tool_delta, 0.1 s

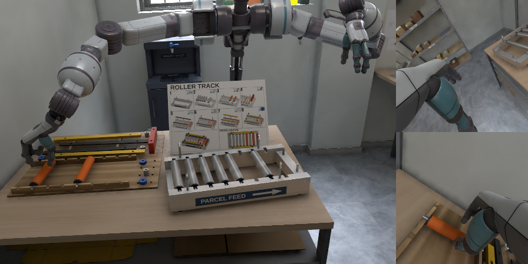R -615 588 1070, -4 100 -1, -100 -5 -4, 25, tips 21 27 153, 22 90 155, 8 55 93. L 601 332 1311, 0 100 0, -4 0 100, 119, tips 21 14 152, 30 -130 154, 6 -130 154. Base. Camera 1512, -2 42 91, 100 5 0

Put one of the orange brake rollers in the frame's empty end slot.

R501499501499500501501t500500500i500499500m500500500 L499500500t500500500i500500500 B500500500
